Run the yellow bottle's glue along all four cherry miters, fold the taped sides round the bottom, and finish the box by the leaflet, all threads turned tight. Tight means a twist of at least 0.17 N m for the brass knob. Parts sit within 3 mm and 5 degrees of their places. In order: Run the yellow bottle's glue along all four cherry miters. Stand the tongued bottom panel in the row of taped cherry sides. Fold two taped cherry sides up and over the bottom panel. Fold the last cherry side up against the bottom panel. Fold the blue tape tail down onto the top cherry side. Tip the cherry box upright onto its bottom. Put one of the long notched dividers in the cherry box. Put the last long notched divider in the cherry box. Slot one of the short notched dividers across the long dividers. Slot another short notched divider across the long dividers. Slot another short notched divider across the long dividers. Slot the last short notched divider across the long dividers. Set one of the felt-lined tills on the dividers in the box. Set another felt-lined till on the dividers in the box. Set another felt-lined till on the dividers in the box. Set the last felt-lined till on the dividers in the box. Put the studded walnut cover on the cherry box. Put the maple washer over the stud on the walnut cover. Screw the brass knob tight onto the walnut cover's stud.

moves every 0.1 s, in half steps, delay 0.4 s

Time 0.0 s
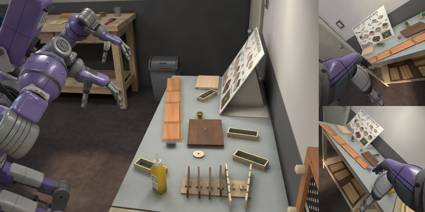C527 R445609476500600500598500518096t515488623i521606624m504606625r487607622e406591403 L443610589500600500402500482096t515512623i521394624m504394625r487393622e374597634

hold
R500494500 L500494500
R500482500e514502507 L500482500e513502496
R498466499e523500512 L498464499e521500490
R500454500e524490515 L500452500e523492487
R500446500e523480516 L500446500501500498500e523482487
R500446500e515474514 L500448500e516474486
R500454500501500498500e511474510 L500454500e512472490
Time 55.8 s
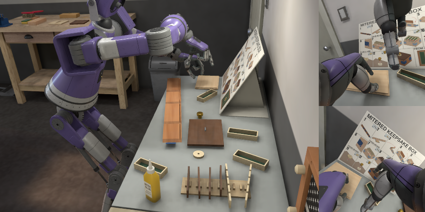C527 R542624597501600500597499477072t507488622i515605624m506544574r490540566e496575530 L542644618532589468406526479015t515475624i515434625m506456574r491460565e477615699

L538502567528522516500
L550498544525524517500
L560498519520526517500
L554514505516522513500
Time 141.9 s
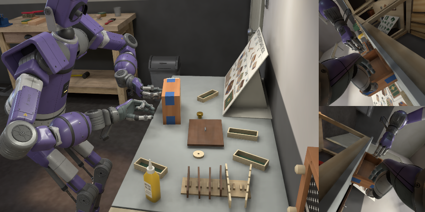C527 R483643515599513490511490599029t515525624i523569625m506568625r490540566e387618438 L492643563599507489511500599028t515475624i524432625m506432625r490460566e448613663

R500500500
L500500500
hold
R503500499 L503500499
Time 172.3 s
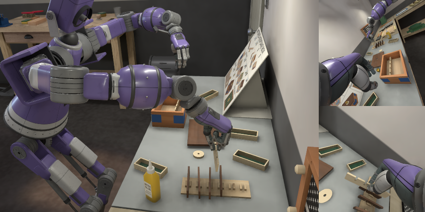C527 R533630442498600500598502482000t515537625i516553626m506544564r490542558e438568425 L516614571505599484471517594022t515471624i524435625m506434625r490460566e454580649

R464498610502494496500e520482522
R463500611502494496500
R462500609500494496500
R461502610500494496500
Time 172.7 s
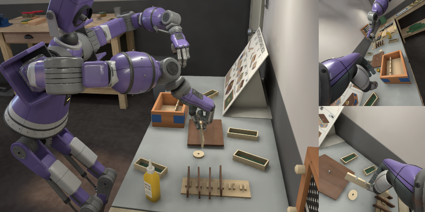C527 R525627462501600500599499486000t515537625i516553626m506544564r490542558e438564426 L516614571505599484471517594022t515471624i524435625m506434625r490460566e454580649

R463502607502496496500e542486546
R464500610502496496500e544480554
R463498611502494496500e546480564
R461500610501494498500
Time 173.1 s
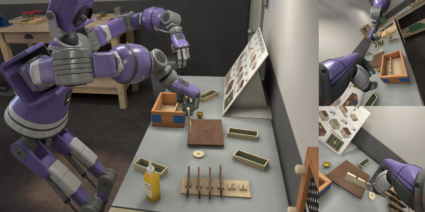C527 R517626486504600501599496490000t515537625i516553626m506544564r490542558e443561432 L516614571505599484471517594022t515471624i524435625m506434625r490460566e454580649

R462502609501494498500
R462502609502494496500
R465506603500494496500e541496586
R474522572e532506568
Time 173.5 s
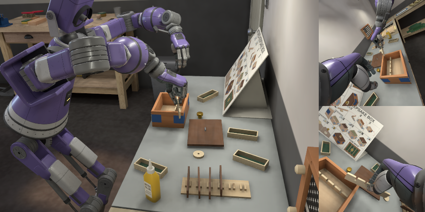C527 R509626508507600502600493493000t515537625i516553626m506544564r490542558e452557443 L516614571505599484471517594022t515471624i524435625m506434625r490460566e454580649

R487536538501498498500e522516541
R496528512
R499510502
hold
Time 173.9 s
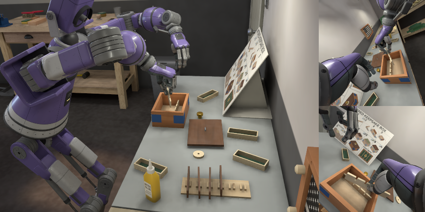C527 R501627531510600502600491497000t515537625i516553626m506544564r490542558e461556460 L516614571505599484471517594022t515471624i524435625m506434625r490460566e454580649

hold
R500508500499502497500
R500518500
R500528500500506500500
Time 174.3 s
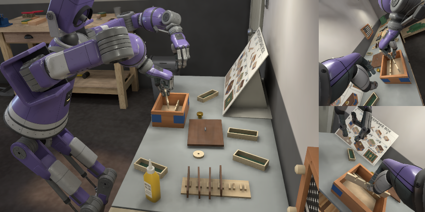C527 R499632536510599503599490498000t515537625i516553626m506544564r490542558e464558465 L516614571505599484471517594022t515471624i524435625m506434625r490460566e454580649

R501530498500512500500
R501530498499522502500
R500530500500528504500
R502528501501532507500e514520534
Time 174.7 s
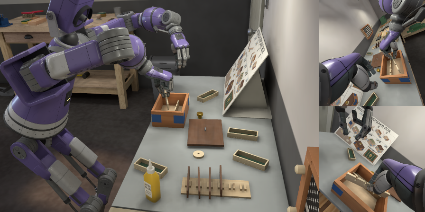C527 R499634536511599502599489497000t515537625i516553626m506544564r490542558e465560466 L516614571505599484471517594022t515471624i524435625m506434625r490460566e454580649

R503530499501528507500e511516531
R503532499499518506500e510520521
R501532498500506504500e507524508
R501526498502502505500e504516502
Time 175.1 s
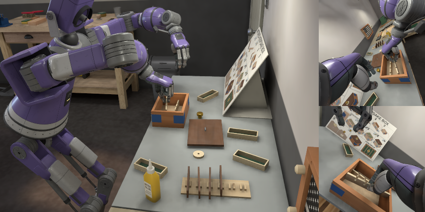C527 R499640536510599501598490483000t515537625i516553626m506544564r490542558e468565470 L516614571505599484471517594022t515471624i524435625m506434625r490460566e454580649

R501518498502500505500e502510496
hold
hold
hold
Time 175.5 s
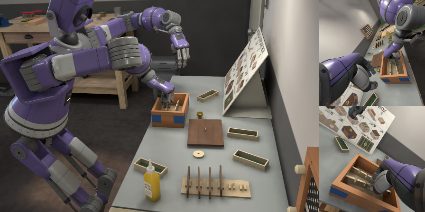C527 R500647536506600500595494470000t515537625i516552626m506544564r490542558e470569475 L516614571505599484471517594022t515471624i524435625m506434625r490460566e454580649

hold
R500498500
R500496500
R500496500500504500500
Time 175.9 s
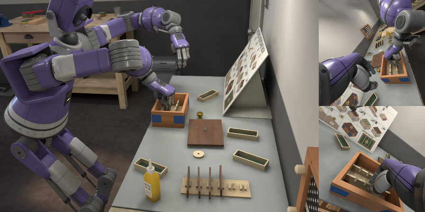C527 R500649535503600500595497470000t515537625i516552626m506544564r490542558e470570474 L516614571505599484471517594022t515471624i524435625m506434625r490460566e454580649

R500496500498506499500
R500496500498506499500
R503498499498506499500
R503504499499504502500
R500508500500502504500
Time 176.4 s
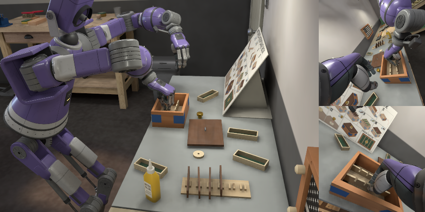C527 R500648535503600500595497469000t515537625i516552626m506544564r490542558e470570474 L516614571505599484471517594022t515471624i524435625m506434625r490460566e454580649

hold
R500502500
hold
Rt502508497i501493497
